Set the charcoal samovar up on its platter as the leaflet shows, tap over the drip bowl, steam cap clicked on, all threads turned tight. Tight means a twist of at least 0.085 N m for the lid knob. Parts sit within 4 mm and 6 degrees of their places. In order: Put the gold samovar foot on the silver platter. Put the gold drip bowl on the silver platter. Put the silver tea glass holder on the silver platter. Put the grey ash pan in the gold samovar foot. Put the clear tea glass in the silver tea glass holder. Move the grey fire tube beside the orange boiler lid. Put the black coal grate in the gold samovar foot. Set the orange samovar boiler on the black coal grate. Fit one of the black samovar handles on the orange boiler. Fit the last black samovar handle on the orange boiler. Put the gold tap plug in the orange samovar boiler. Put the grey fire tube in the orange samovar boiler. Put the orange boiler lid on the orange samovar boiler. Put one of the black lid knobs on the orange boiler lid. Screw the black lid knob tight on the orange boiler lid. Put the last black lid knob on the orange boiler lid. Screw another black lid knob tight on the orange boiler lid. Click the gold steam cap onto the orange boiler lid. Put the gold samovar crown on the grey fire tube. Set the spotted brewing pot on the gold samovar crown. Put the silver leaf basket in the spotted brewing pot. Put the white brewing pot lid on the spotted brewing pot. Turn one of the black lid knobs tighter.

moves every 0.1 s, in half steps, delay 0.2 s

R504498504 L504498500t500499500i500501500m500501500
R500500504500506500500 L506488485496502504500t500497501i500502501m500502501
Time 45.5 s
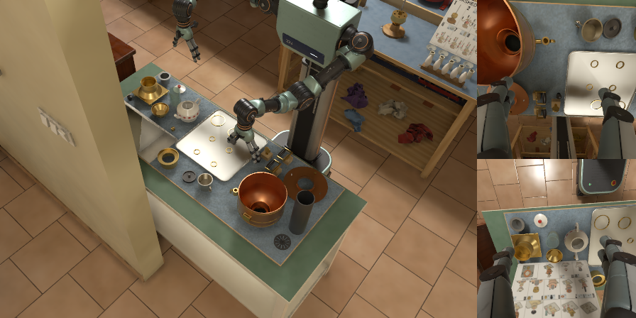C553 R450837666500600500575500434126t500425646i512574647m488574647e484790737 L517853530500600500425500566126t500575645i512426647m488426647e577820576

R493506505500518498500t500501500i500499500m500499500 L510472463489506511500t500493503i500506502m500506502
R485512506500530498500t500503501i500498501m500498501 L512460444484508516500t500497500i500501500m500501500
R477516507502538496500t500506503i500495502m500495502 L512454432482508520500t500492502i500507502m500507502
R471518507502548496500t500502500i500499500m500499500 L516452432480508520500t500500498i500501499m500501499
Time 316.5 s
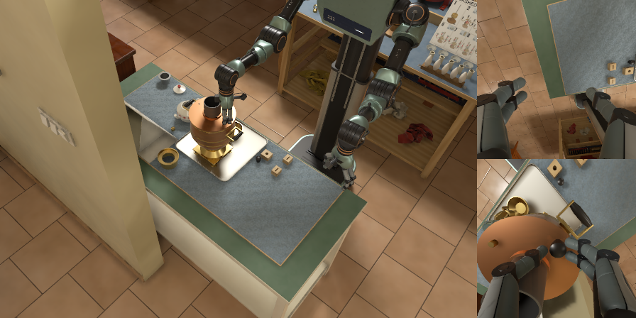C553 R498839562500600500516500401026t500478645i512521647m488521646e547786626 L599822476500600499444501583093t500555645i512445646m488446647e643781542

Rt500511500i500490500m500490500
Rt500505499i500496499m500497499
Rt500510496i500492497m500493497
Rt500517491i500486493m500487494
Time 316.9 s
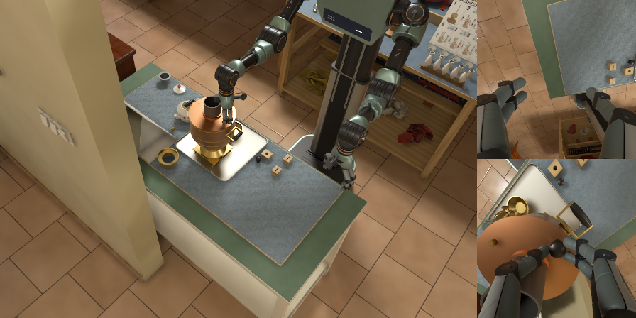C553 R499839562500600500516500401019t500482646i512518647m488517647e547786626 L599822476500600499444501583093t500555645i512445646m488446647e643781542

Rt500518491i500485493m500486494
R502496504500504500500t500519492i500483494m500485495
R502496504500522500500t500519492i500484494
R502496504500544500500
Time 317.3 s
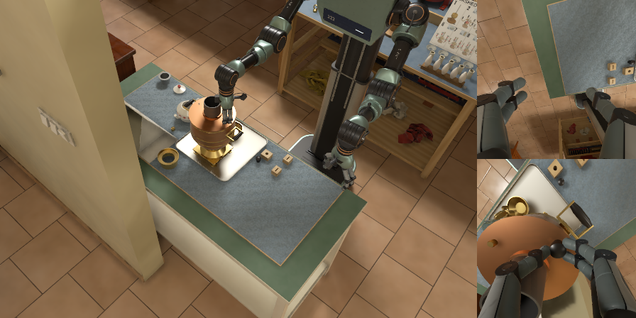C553 R499839562500600500515500401016t500483644i512517646m488516645e547786626 L599822476500600499444501583093t500555645i512445646m488446647e643781542

R502496504500554500500
R502496504500556500500
R502496504500554500500
R502496504500556500500
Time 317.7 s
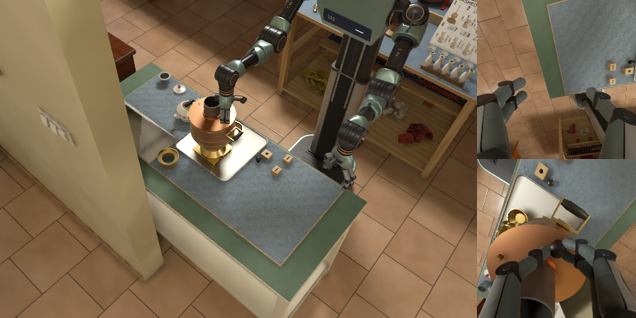C553 R499839562500600500478500402016t500483645i512517646m488516646e547786626 L599822476500600499444501583093t500555645i512445646m488446647e643781542

R502496504500556500500
R504496504500554500500
R504496504500554500500
R502496504500554500500
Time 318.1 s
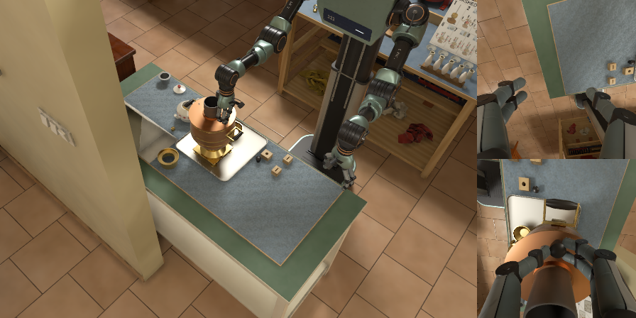C553 R499839562500600500440500420016t500483645i512517646m488516646e547786626 L599822476500600499444501583093t500555645i512445646m488446647e643781542

R502496502500556500500
R502496502500554500500
R502496502500556500500
R502496504500550500500
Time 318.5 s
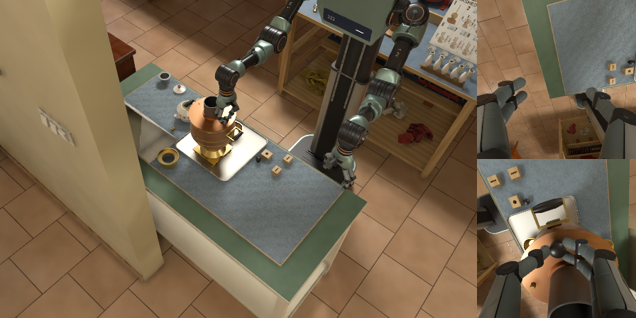C553 R499839562500600500415500447016t500483645i512517646m488516646e547786626 L599822476500600499444501583093t500555645i512445646m488446647e643781542

R502496504500532500500
hold
hold
Rt500515494i500488496m500489496
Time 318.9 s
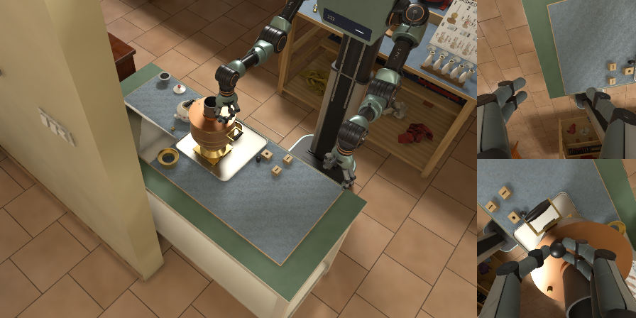C553 R499839561500600500403500474016t500483645i512517646m488516646e547785625 L599822476500600499444501583093t500555645i512445646m488446647e643781542

Rt500505498i500496499m500496499
Rt500499500i500501500m500501500
Rt500498500i500502500m500502500
Rt500498500i500502500m500503500
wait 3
R502498504500494502500
R503498506498460502500
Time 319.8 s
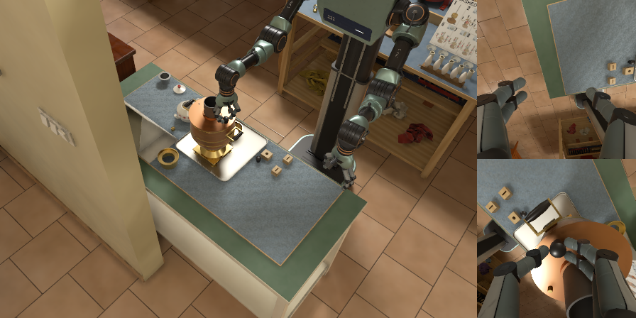C553 R499839561500600500403500474023t500480645i512520647m488520646e547785625 L599822476500600499444501583093t500555645i512445646m488446647e643781542

R503498506498422500500t500499500i500501500m500501500
R501498506500404500500
R500496504500402502500
R500496504500402502500
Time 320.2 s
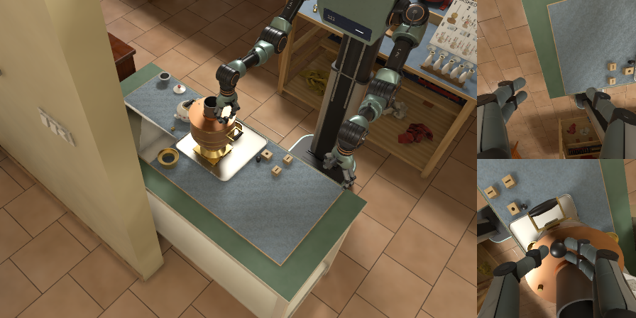C553 R499839562500600499420500439024t500479645i512521647m488520646e548786626 L599822476500600499444501583093t500555645i512445646m488446647e643781542

R500498504500404500500
R500498504502404500500t500499500
R500498504502410500500m500501500
R500498504500444500500
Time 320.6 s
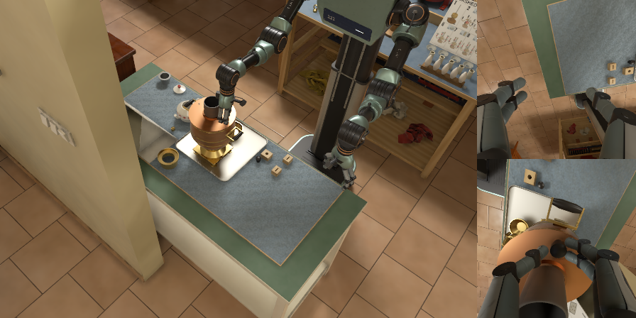C553 R499839562500600499482499402025t500479645i512521647m488521646e548786626 L599822476500600499444501583093t500555645i512445646m488446647e643781542

hold
hold
R502496504500500500500t500503500i500496500m500496500
Rt500510500i500490500m500489500
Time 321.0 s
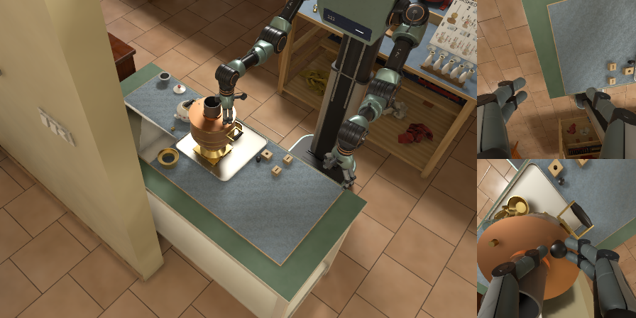C553 R499839562500600500516500401026t500478645i512521647m488521646e548786626 L599822476500600499444501583093t500555645i512445646m488446647e643781542

Rt500504499i500496499m500497499
Rt500509496i500493497m500493497
Rt500516492i500488494m500488494
Rt500517492i500486494m500487495
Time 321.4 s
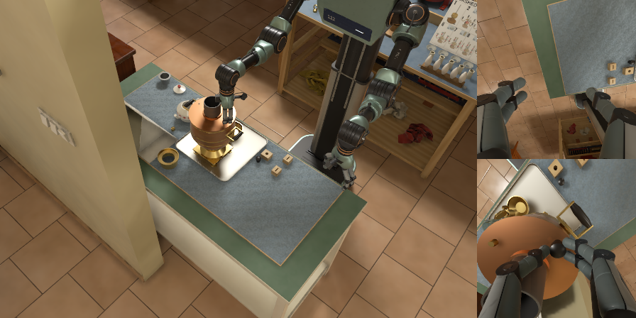C553 R499839562500600500516500401019t500482645i512517647m488518646e548786626 L599822476500600499444501583093t500555645i512445646m488446647e643781542

R502496504500504500500t500519492i500484494m500485495
R502496504500522500500
R502496504498544500500t500518492
R502496504498554500500m500485494
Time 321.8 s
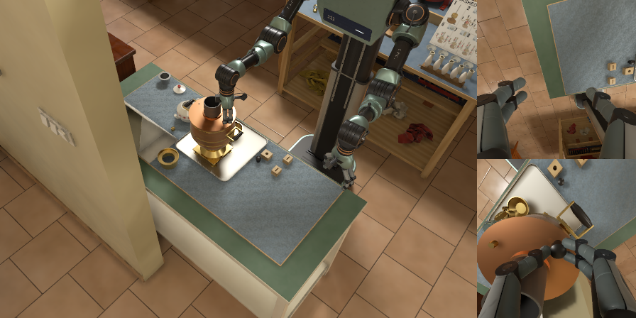C553 R499839562500600500509500400016t500484644i512516646m488517646e548786626 L599822476500600499444501583093t500555645i512445646m488446647e643781542

R502496504500556500500
R502496504500554500500
R502496504500554500500
R502496504500556500500
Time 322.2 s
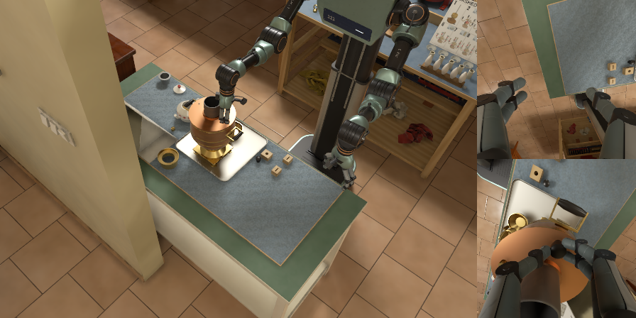C553 R499839562500600500468500405016t500484644i512516646m488517646e548787626 L599822476500600499444501583093t500555645i512445646m488446647e643781542

R502496504500556500500
R502496504500554500500
R502498504500492500500
hold
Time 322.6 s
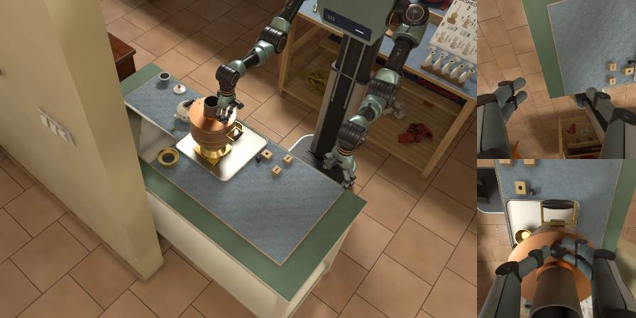C553 R499839562500600500433500426016t500484644i512516646m488517646e548786626 L599822476500600499444501583093t500555645i512445646m488446647e643781542

hold
hold
hold
R500496504500516500500
